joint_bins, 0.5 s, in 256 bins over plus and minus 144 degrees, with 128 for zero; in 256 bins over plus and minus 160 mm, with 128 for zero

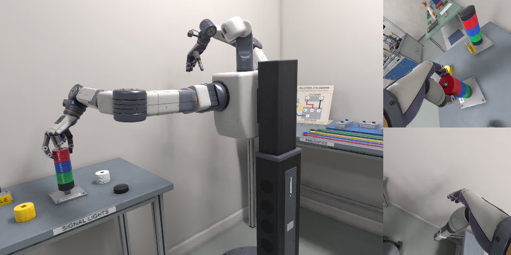R joints 131 27 -79 105 -83 101 -101, 430 -41 1260, 0 0 -100, 100 0 0, 96, tips 15 -12 123, 21 106 124, 4 106 125, -13 107 122, -28 104 102. L joints 74 103 -71 99 57 -96 92, 331 702 993, -2 -1 -100, 14 -99 0, 49, tips 15 -13 124, 24 -77 125, 6 -77 125, -10 -43 56, -22 -42 50. Torso joints 647. Base. Camera -720 919 1261, 77 -61 -21, -63 -77 -6

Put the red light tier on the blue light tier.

128 128 128 128 128 128 128 255 128 128 128 128 128 128 128 128 128 128 128 128 128 128 128 129 131 131 130 129 125 126 220 128 150 129 129 109 128 128 107 129 128 129 131 128 129 131 128 128 128 128
